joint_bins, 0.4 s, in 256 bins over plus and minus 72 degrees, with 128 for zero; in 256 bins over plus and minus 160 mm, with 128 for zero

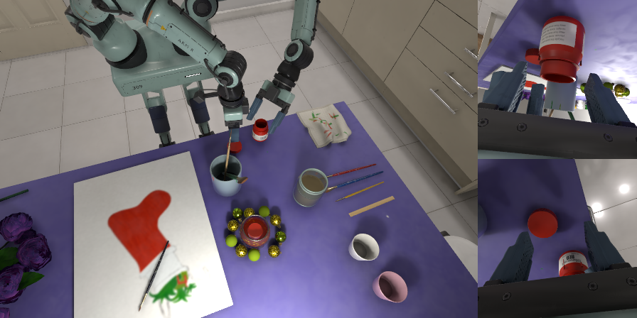R joints -40 55 0 78 -25 56 -24, 356 153 70, 0 0 -100, -98 19 0, 66. L joints 82 46 72 115 -27 29 -70, 363 244 70, 38 -60 -70, 85 53 0, 74. Torso joints 289. Camera 826 25 690, -49 16 -85, 31 95 0

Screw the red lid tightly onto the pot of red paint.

133 137 127 121 127 124 125 179 132 149 127 125 125 127 114 202 128
